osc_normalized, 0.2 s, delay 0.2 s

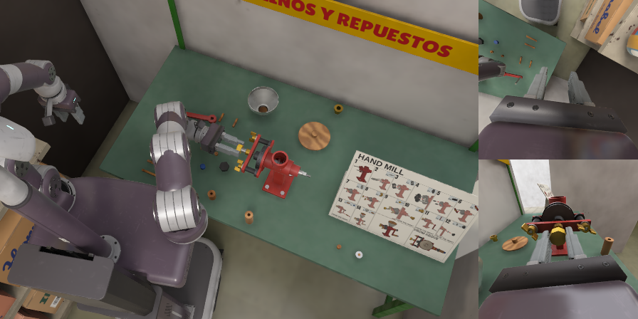R 395 -268 158, -25 -97 0, -96 25 13, 31. L 315 215 383, -1 0 -100, 0 100 0, 42. Base. Camera -230 -439 1515, 39 11 -91, 18 -98 -4

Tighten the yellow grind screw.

[0.000, 0.000, 0.000, 0.037, 0.161, 0.000, 0.99, -0.002, -0.001, 0.001, 0.000, 0.000, 0.000, 0.10, 0.000, 0.000, 0.000]
